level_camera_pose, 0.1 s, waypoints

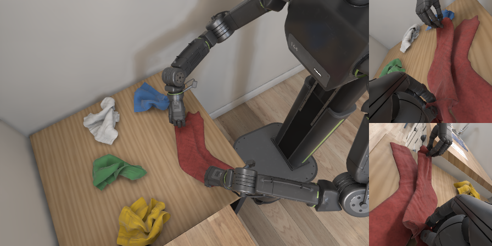R -90 910 511, -1 100 0, 4 0 -100, 0, tips 16 40 101, 19 52 106, 4 47 105, -10 43 102, -23 44 92. L 34 912 268, 0 100 0, 86 0 -51, 0, tips 14 -43 99, 19 -51 106, 3 -45 104, -10 -43 102, -24 -44 92. Base. Camera 1802, -8 87 48, 100 9 0
R477728378499600500504500400000t500500500i500500500m500500500r500500500l500500500 L509728317500600500586500449000t500500500i500500500m500500500r500500500l500500500 B500500500

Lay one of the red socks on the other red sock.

R484727381500600500504500400000t502526484i498475489m500493496r500499500l500501500 L514728320500600500586500449000t503480487i497522490m501506497r500499500
